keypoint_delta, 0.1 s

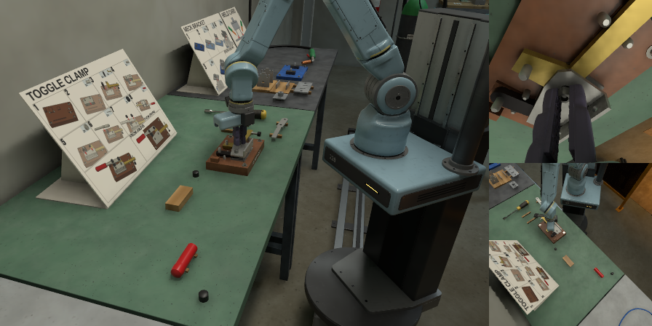R -7 459 954, 0 100 0, 82 0 57, 9. Base. Camera 1363, 0 49 87, 100 -1 0

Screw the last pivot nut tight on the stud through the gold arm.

R501500498504500515496500488 B500500500
